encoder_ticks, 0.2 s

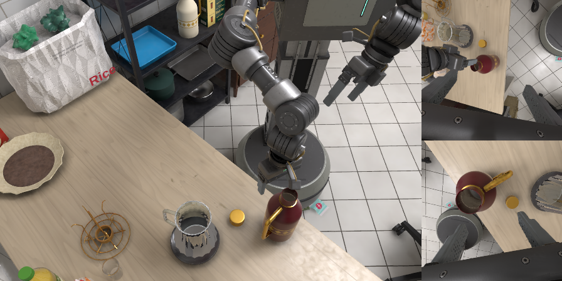R joints 100 20 -116 70 -71 16 -66, 630 -236 287, 1 0 -100, 46 -89 1, 84. L joints 133 2 -118 100 -33 24 -127, 499 -74 500, 14 -38 -91, -51 77 -39, 110. Torso joints 830. Camera 1117 -414 1151, -60 -1 -80, 1 100 -1
3181,2270,727,2842,1239,2228,1295,84,3558,2072,701,3189,1668,2318,601,110,830

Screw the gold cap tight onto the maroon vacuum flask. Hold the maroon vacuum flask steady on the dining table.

3178,2330,727,2885,1243,2205,1299,84,3447,2123,704,3241,1718,2126,696,110,830
